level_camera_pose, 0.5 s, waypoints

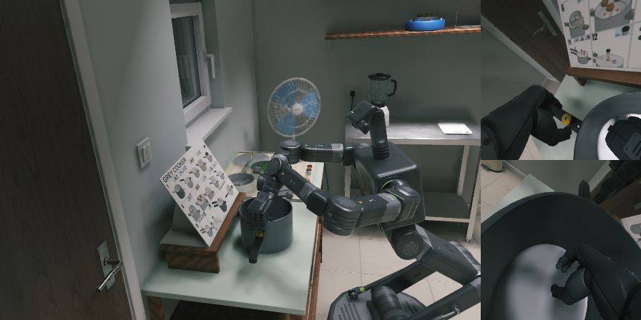R 35 890 1322, 7 99 12, -48 14 -87, 32, tips 15 23 124, 24 71 125, 7 71 125, -10 41 66, -21 39 60. L 11 756 1200, 0 100 0, 75 0 66, 26, tips 15 -19 124, 13 -77 128, 6 -44 74, -10 -40 66, -21 -39 59. Base. Camera 911, -3 38 92, 100 7 0
R509722580507599512452514413032t500500500i500500500m500500500r500500500l500500500 L503689550500600500575500566026t500500500i500500500m500500500r500500500l500500500 B500500500

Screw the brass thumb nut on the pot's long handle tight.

R509728583509598517452519414032i500499501 L503692549500600500575500567021t500496500i500504499
